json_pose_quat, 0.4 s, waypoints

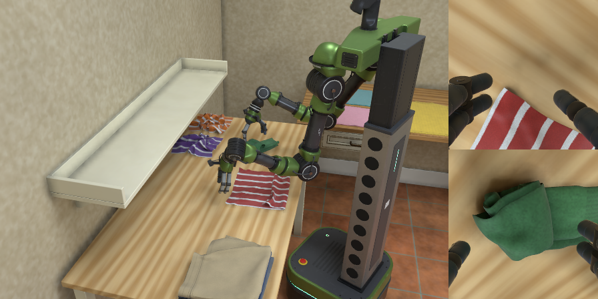R 533 79 85, -3 -8 -100, -26 -96 9, 107, tips 0 -63 146, 12 61 147, -12 61 147. L 373 529 86, 14 18 -97, 80 -61 0, 60, tips 0 39 145, 12 -38 146, -12 -38 146. Base. Camera -659 1669 1182, 57 -64 -51, -76 -65 -2
{"right": {"position": [0.533, 0.079, 0.085], "rotation": [0.044, 0.990, -0.132, -0.009], "gripper": 0.107, "thumb": [0.000, -0.063, 0.146], "index": [0.012, 0.061, 0.147], "middle": [-0.012, 0.061, 0.147]}, "left": {"position": [0.373, 0.529, 0.086], "rotation": [0.049, -0.890, -0.441, -0.105], "gripper": 0.060, "thumb": [0.000, 0.039, 0.145], "index": [0.012, -0.038, 0.146], "middle": [-0.012, -0.038, 0.146]}, "base": [0.000, 0.000, 0.000]}

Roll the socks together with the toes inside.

{"right": {"position": [0.535, 0.085, 0.029], "rotation": [0.072, 0.989, -0.133, -0.008], "gripper": 0.108, "index": [0.012, 0.062, 0.147], "middle": [-0.012, 0.062, 0.147]}, "left": {"position": [0.373, 0.528, 0.086], "thumb": [0.000, 0.040, 0.145]}}
